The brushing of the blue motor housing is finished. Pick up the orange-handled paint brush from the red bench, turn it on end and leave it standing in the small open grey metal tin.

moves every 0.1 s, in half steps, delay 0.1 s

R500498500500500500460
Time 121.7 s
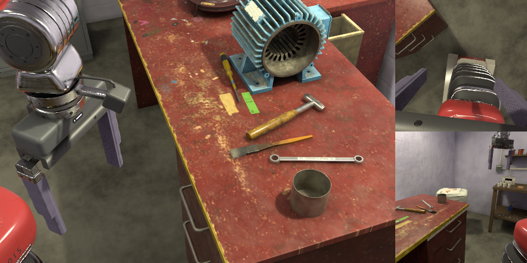C543 R453636358500600499454499411128

R510500511500500500460
R526504529500500500460
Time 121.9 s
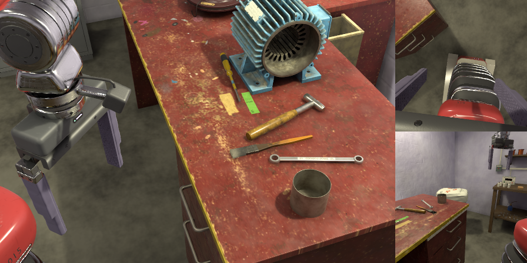C543 R454636359500600499454499411128

R547510552500496500500
R564516571501492497500
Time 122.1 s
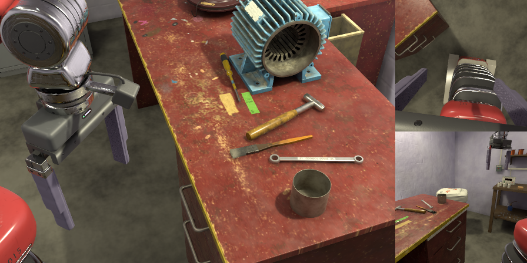C543 R457636362499600499454499411123

R574520581501490497460
R577520584501488497460
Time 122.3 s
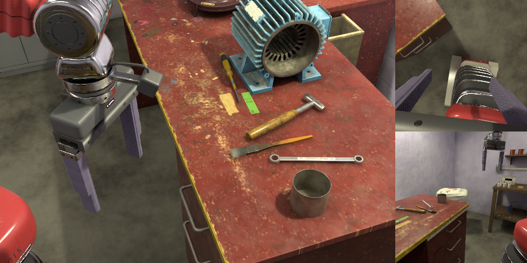C543 R464638369500600499457499410105

R577522584501486497460
R577524584502486495460
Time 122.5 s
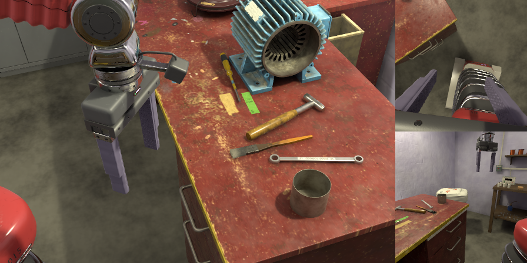C543 R471641377500600499461499408088

R576526582502486495460
R576528582502484495460
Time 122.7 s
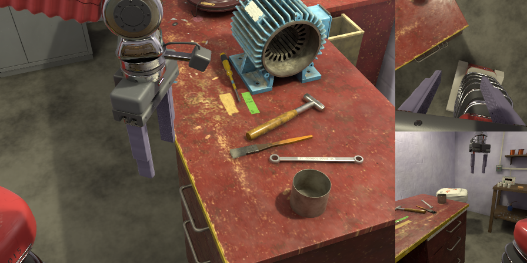C543 R481644388502600499466500406066

R576530582501484497500
R574532583501484497500
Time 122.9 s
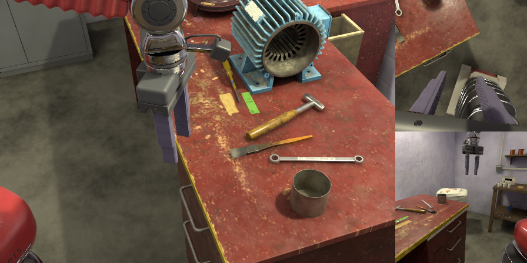C543 R489647396503600499472500404048

R576534582500486496500
R574534581502484495500
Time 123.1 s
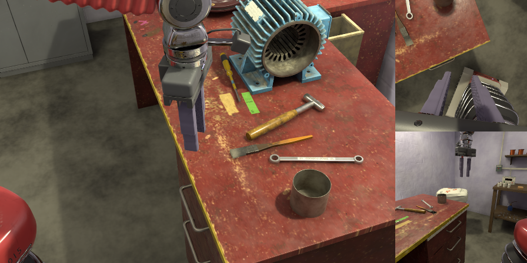C543 R496651404504600499477500403035

R574538579502484495500
R574540579502484495500
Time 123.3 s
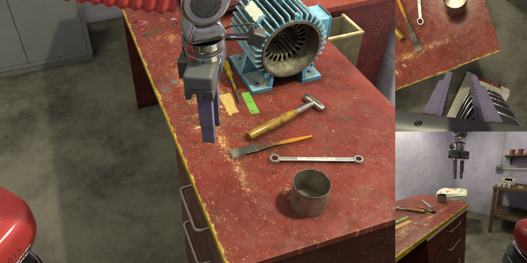C543 R504655412505600499482500402035

R573544580502484495500
R572544578502482495500
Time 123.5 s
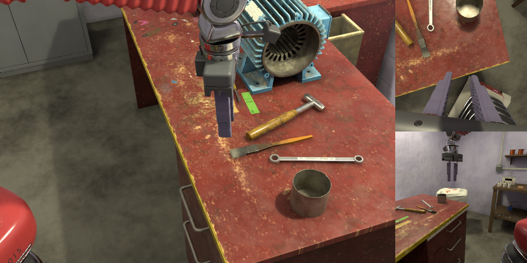C543 R511659419506600500488501401035

R571548576500482496500
R571552576500482496500
